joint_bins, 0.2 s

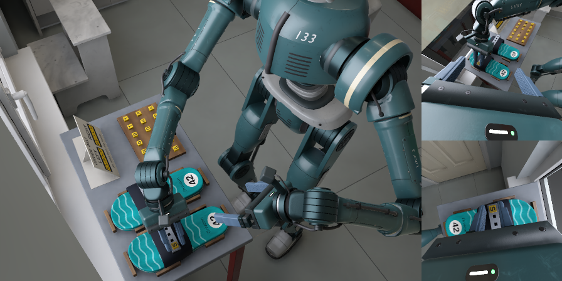R joints 53 -7 -49 50 -128 70 -40, 560 118 95, 11 49 -86, 98 -20 1, 27. L joints 23 52 -8 119 93 -77 131, 439 200 294, 31 -72 -62, -95 -19 -26, 110. Torso joints 466. Base. Camera 772 495 1179, -37 -43 -83, -77 64 1

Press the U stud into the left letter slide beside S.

130 132 128 138 129 135 134 63 128 128 128 128 128 128 128 255 128 128 128 128
